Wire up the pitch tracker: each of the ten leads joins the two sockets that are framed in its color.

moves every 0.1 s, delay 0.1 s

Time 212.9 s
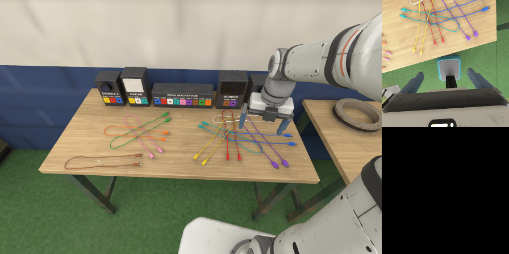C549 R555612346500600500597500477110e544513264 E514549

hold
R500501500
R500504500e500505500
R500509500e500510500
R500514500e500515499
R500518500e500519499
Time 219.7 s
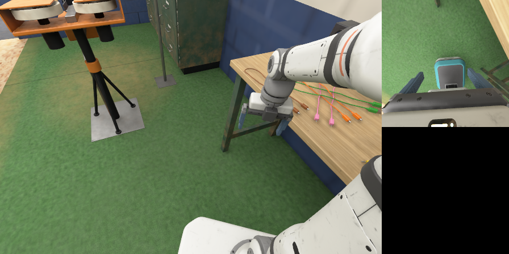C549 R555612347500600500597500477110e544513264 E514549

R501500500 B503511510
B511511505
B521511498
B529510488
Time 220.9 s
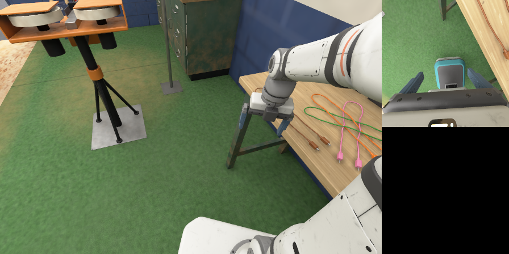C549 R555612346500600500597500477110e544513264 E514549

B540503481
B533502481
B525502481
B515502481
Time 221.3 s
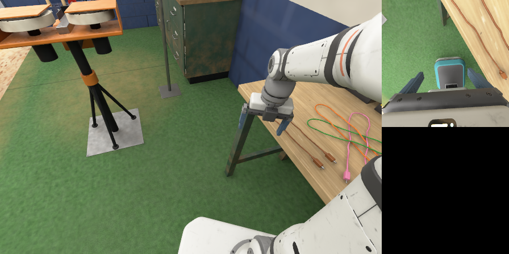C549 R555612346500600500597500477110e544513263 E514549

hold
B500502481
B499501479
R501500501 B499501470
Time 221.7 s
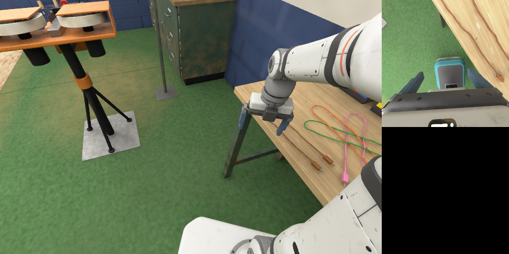C549 R555612346500600500597500477110e544513264 E514549

R501500500 B499501460
B499500449
B499500438
R501500500 B499500427
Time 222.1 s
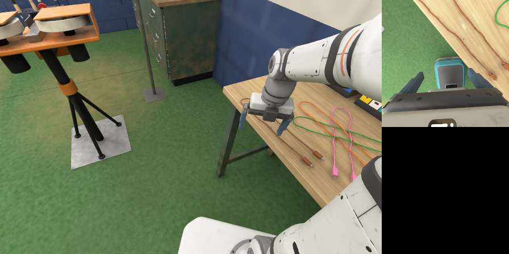C549 R556612346500600500597500477110e544513264 E514549

B500499418
B500499409
B500499399
B501498392
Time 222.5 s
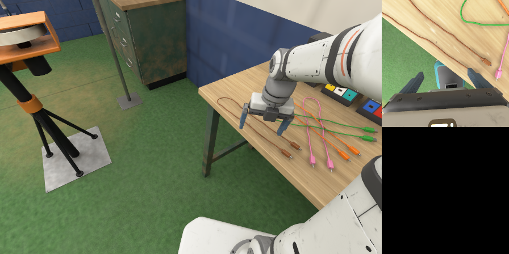C549 R556612346500600500597500477110e545513264 E514549

R501500500 B501498387
R501500500500501500500 B500499385
B502497382
B502496383
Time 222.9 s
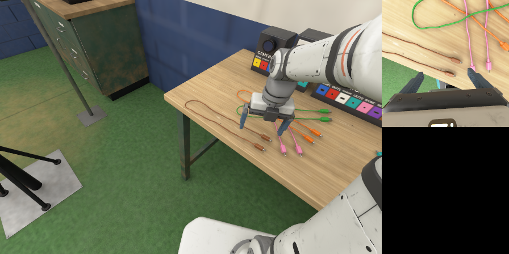C549 R556612346500600500597500476110e543513263 E513549

B499499384
B500495390
B501494395
B498496399
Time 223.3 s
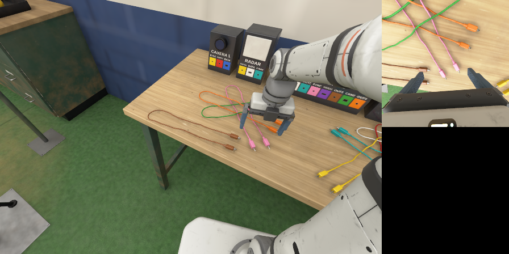C549 R556611346500600500597500476110e545513264 E513549

B501492411
B500492417
B499493423
B500490437
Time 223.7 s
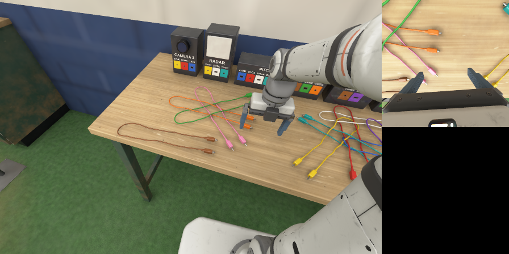C549 R556611346500600500597500476110e545513264 E514549

B499491447
R497499499 B499490458
R499500500500499500500 B499489471
hold
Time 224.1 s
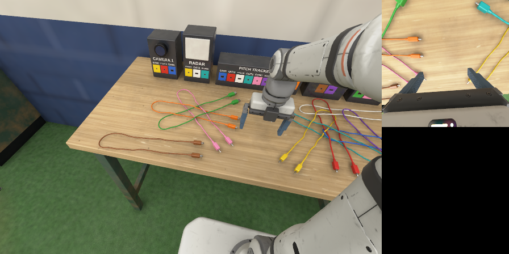C549 R555612346500600500597500476110e544513263 E513549

hold
R500500501
hold
hold
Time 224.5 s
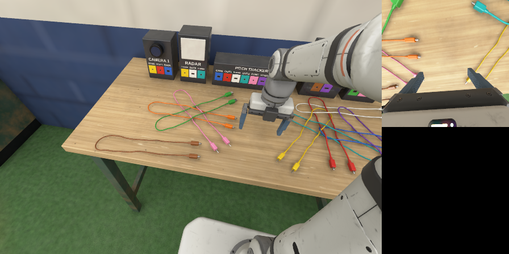C549 R555612346500600500597500477110e545513263 E514549

hold
hold
B500500500 E499500
E486494
E459482
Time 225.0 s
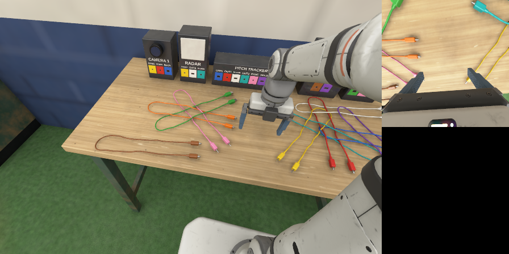C549 R555612347500600500597500477110e544513264 E513549

E429469
E412461
E417463
E442474
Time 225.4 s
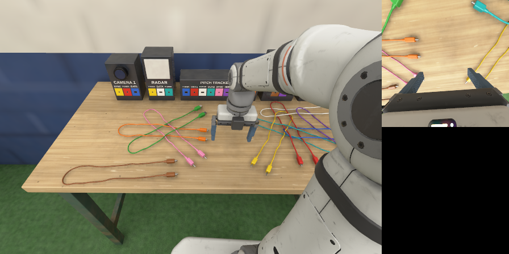C542 R520614356500600500600500505110e533515274 E497542

hold
hold
hold
hold
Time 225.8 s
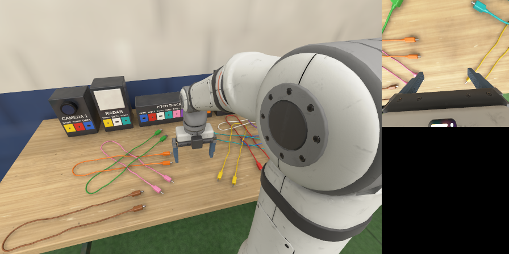C538 R501616357500600500598500520110e526517277 E489538

hold
hold
R503496507502497500460
R506492515505492501460
R509489524509486503460
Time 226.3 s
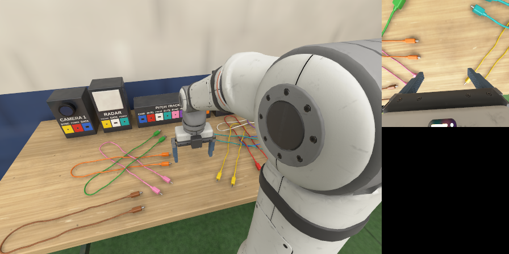C538 R502614360500600503597500526109e526517277 E488538

R511487529512481505500
R512489531514477506460
R512492531514476507460
R512495531514476508460
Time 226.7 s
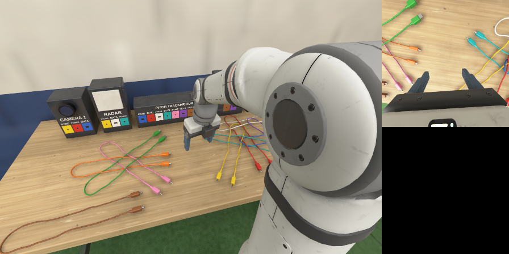C538 R507609373487597520584501555073e528517277 E488538

R512498530513476510460
R512501529512475511461
R512504530511475512500
R512507531509476512500
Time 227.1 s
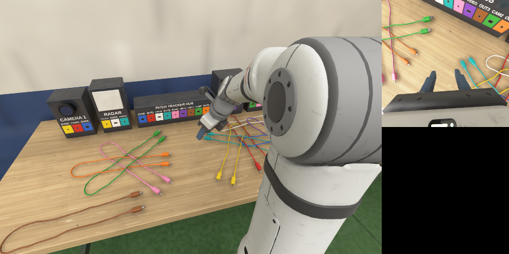C538 R512610386462589527559501581037e530518287 E488538

R512510531508477512500
R510514527506481511500
R508518521504485509500
R504517512503492505500
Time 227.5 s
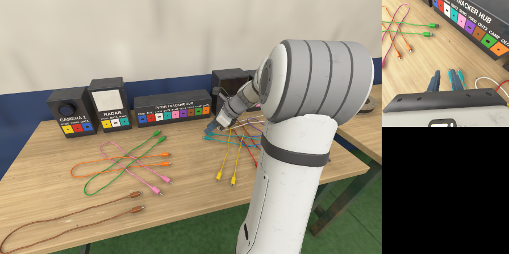C538 R516616398441578519531500595025e536524306 E488538

R501513504
R500506499
hold
R500501500
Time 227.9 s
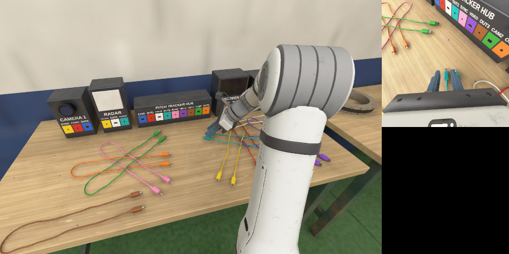C538 R517619398440577520531500595025e537525309 E488538

hold
R500500500
R500500500500499500500
hold
hold
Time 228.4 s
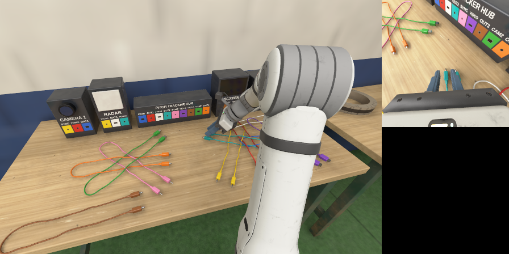C538 R516619398440578520530500595025e537525309 E488538

R500504500
R499508500
R499513500499501500500
R499516500
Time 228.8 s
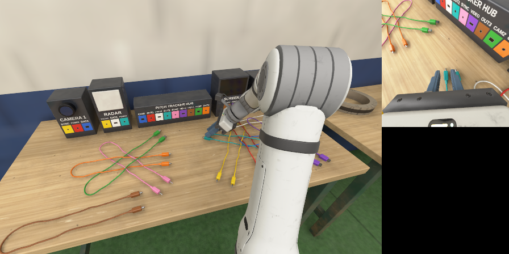C538 R516622398440578519531500595025e537526311 E488538

R499515500
R499512500
R500508500
R500505500
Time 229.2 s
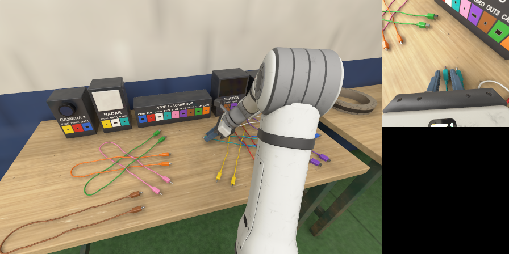C538 R516628398440578519531500595025e538527314 E488538

hold
hold
R500502500499500499475
hold
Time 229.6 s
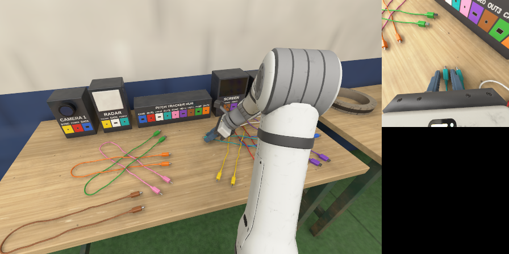C538 R516628399440578520531500595024e538527314 E488538

hold
hold
hold
hold
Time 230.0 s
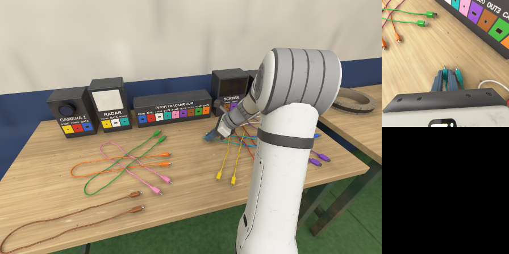C538 R516628399441578520531500595012e537527314 E488538

R499500498
R499496498
R499487499
R500478501
R500475500
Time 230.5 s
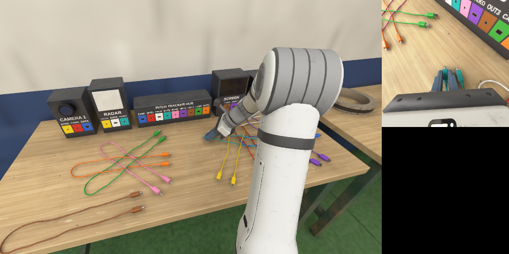C538 R516624398441578519531500595012e537526311 E488538

R500478500500500501500
R500485500
R500494500
hold
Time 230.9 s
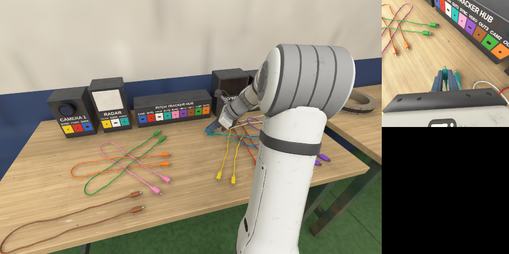C538 R516616398440578519531501595012e536525308 E488538

hold
R497491498500502500500
R494479495500504500500
R490463491501509500500
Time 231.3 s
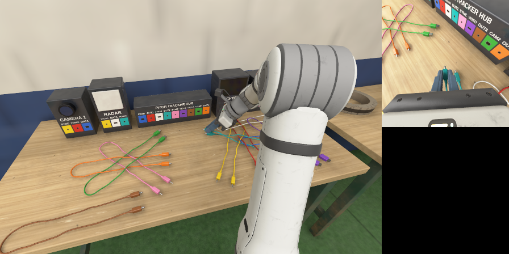C538 R515614398441578520533501594012e535523304 E488538

R487452489501514500500
R482444488500519500500
R477445489500521501500
R466458497500523501500
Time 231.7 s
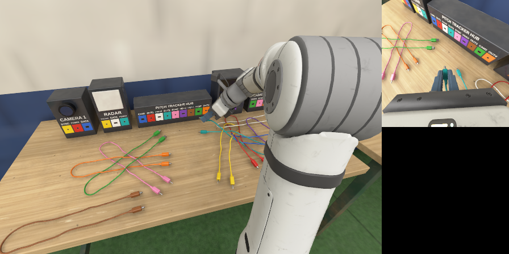C538 R509593393447578534554500584012e530517284 E488538

R456474506500525501500
R452500517501525500500
R456522524501525500500
R464536527501523501500
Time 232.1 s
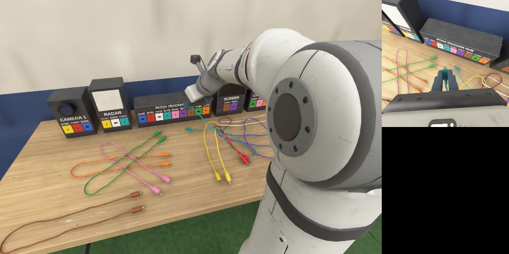C538 R491587397463578551580499560012e527517281 E488538

R470540526501521501500
R475542524501518501500
R477543524500515501500
R483540520500512501500
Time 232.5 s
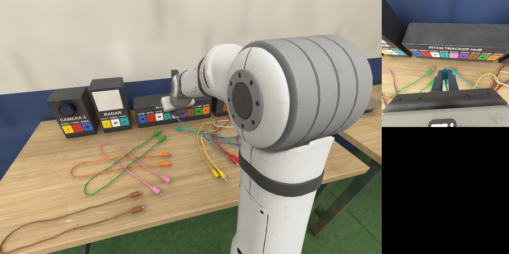C538 R478604408479577561594499534012e519520296 E488538

R490533515500508501500
R495523511
R498515509
R500508505
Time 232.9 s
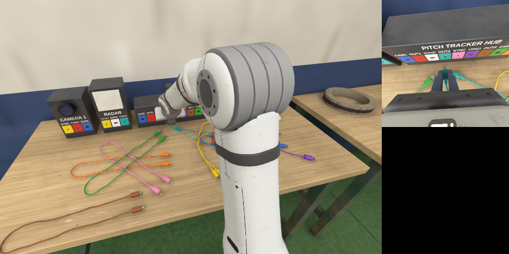C538 R474616415484576562597500525012e514524305 E488538

hold
R500500500
hold
hold
hold
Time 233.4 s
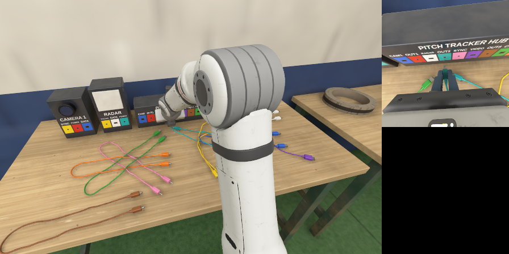C538 R474618416484576562597500525012e514525306 E488538

R500498504500501500500
R499497508
R498498510500501499500
R498499509
R498500508
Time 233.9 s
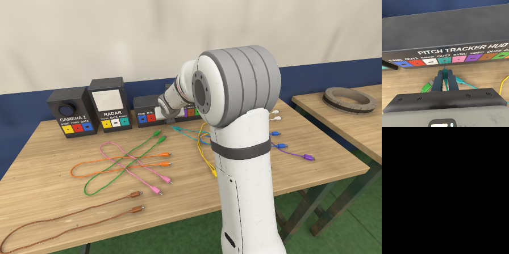C538 R473617419485577563597499524012e513526309 E488538

R499500506
R499499505
R499499504
R499500504
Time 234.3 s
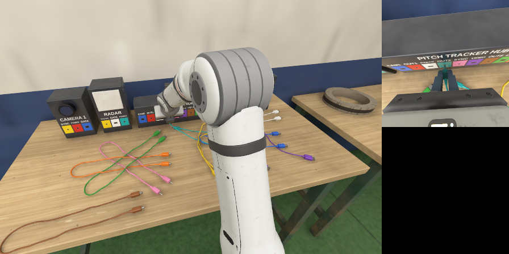C538 R473617422485577563597499524012e512527310 E488538

R499501505501500500500
R498500506
R498500507501500501500
R498500509
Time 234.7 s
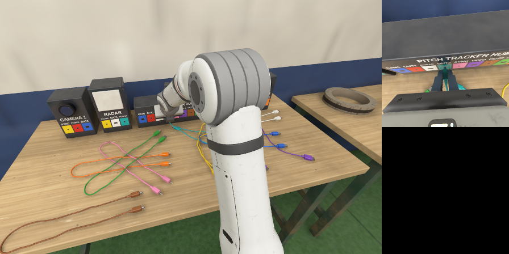C538 R473617423486577563597499523012e512527312 E488538

R497501509
R498501508
hold
hold
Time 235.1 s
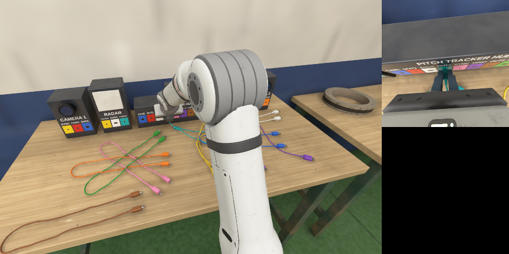C538 R472617424485576563597500524012e512528313 E488538

R499500502
R500500499
R500500499500500500500
hold
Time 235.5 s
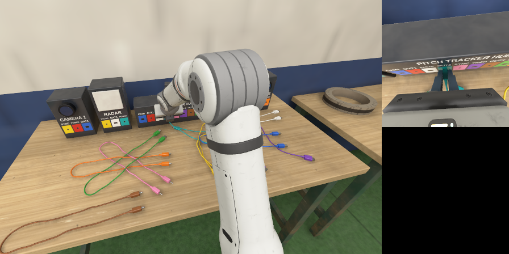C538 R472617424485576563597500524012e512527312 E488538

hold
R500500499500500500510
hold
hold
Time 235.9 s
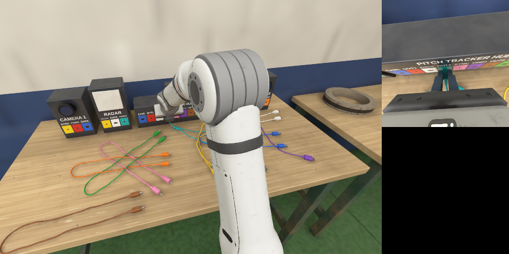C538 R472617424485576563597500524012e512527312 E488538

hold
R500498499
R501492496
R500487491500501500500
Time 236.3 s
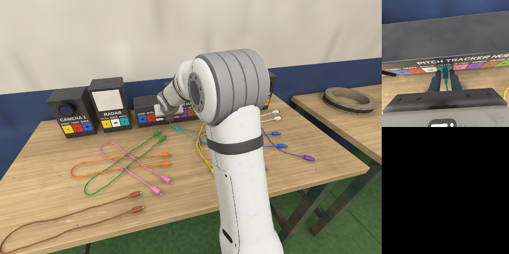C538 R473616423485576563597500524022e512527310 E488538

R497483485500507500500
R492483481500515500506
R488489481501522500500
R486497484502526500500
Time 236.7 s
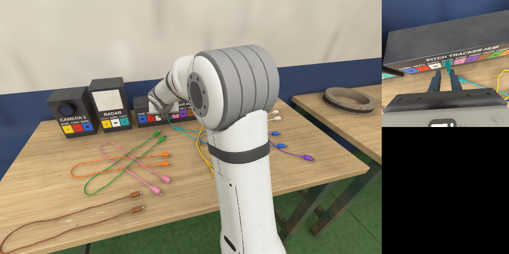C538 R470609416498576565600499504023e510524304 E488538

R486502487503528500500
R487504487503528499500
R487507487503527499500
R487510488503525499500
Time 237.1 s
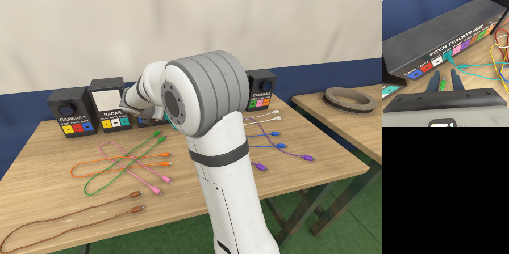C538 R464611410525572564593499464028e500528306 E488538

R490513490502521499500
R494515493501516500500
R497515496500509500500
R499512499
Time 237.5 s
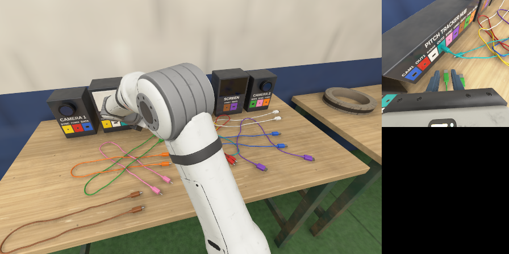C538 R461618407541571558582500443028e492533311 E488538

R500506500
R500502500
hold
hold
hold
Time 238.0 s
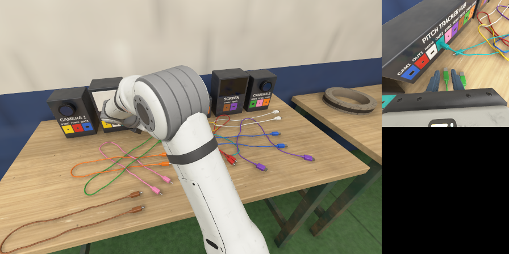C538 R460619407541571558582500443028e491534312 E488538

R501504500
R502509501
R502513502
R502516503
R501515502
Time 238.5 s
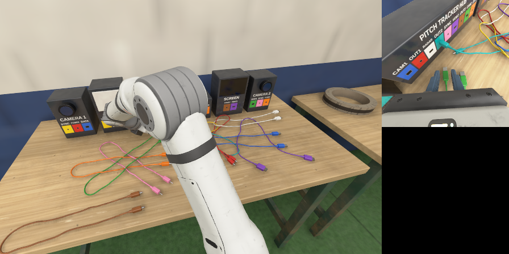C538 R461623407541571558582500443028e490535314 E488538

R501512501501501500500
R500508499
R500505500
hold
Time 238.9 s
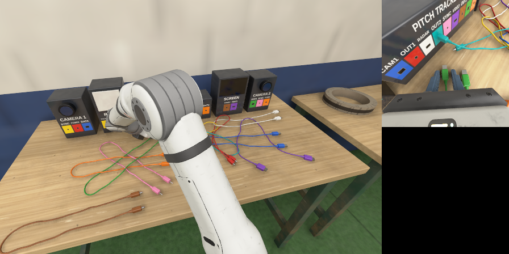C538 R461627408541570558582500442028e489537315 E488538

hold
R500503500499500501472
hold
hold
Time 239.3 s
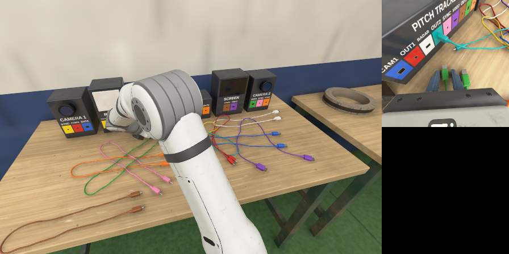C538 R461627408541571558581500442024e489537315 E488538

hold
hold
R499503501500499500500
R499502501
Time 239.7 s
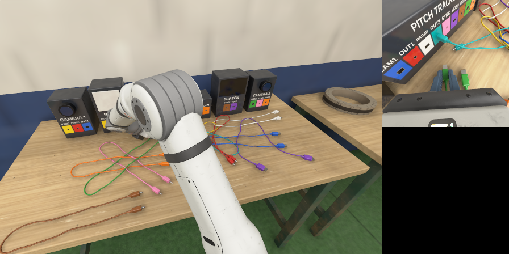C538 R461627408541570558582500442015e489537315 E488538

R499498501
R499493501
R499482501
R500475500
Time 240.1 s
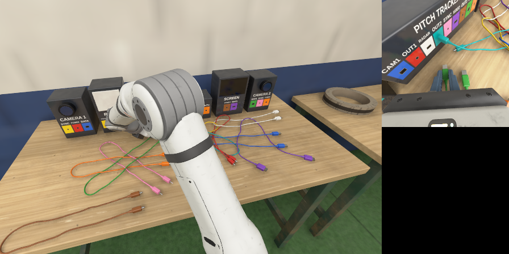C538 R461624408541571558582500443015e490535314 E488538

R500476500
R500481500
R500490500
R500496500
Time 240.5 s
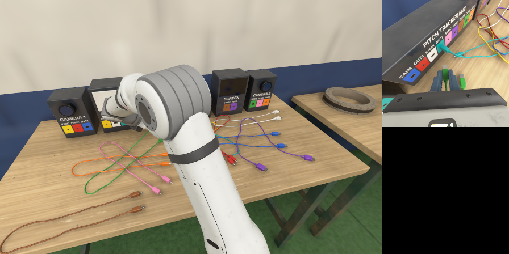C538 R461616408541571558582500443015e492533311 E488538

hold
hold
R498491498500498500500
R495479496500495500500
R490463493500491500500
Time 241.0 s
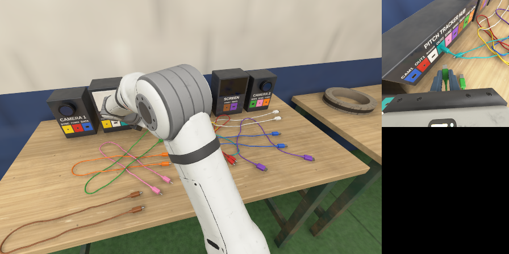C538 R461613407539571559583500444015e494532309 E488538

R486452491500486500500
R485445489500482500500
R484442488500480500500
R479445485500477501500
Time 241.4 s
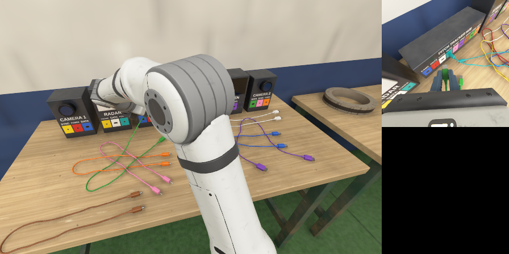C538 R455593403526571566593500464015e502524298 E488538

R474450481500475501500
R466460475500474500500
R458473470500473500500
R452487466500471500500
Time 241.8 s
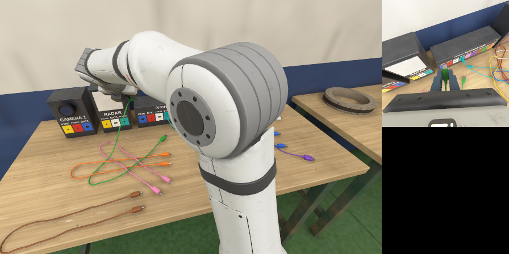C538 R440572392496571570600500505015e509520288 E488538

R451495464500470501500
R451499464500470501500
R451501465500470500500
R452501465500470500500
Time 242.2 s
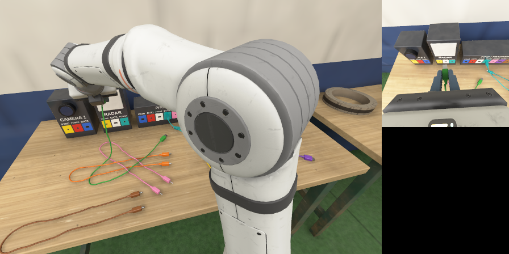C538 R421571379470571564590500543015e511519283 E488538

R452501465500469501500
R452501465500469501500
R451502465500470500500
R451506465499470500500
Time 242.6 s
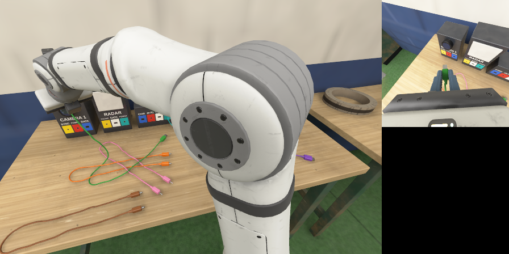C538 R401571364445570545563500578015e507520284 E488538

R453513466499470500500
R458526470499471500500
R463540474499472500500
R472551480500473500500
